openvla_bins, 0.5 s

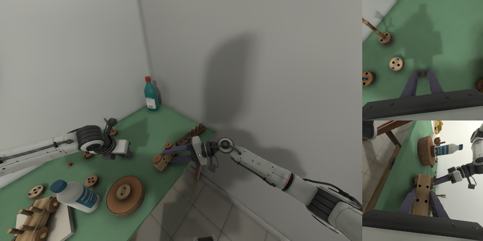R -61 166 555, -93 24 28, -35 -82 -45, 43. L -270 165 591, -1 44 90, 100 -1 1, 31. Base. Head -6 43. Camera 1263, 0 -73 -68

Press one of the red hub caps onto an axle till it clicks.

128 128 128 128 128 128 65 128 128 128 128 128 128 0 128 128 128 128 128
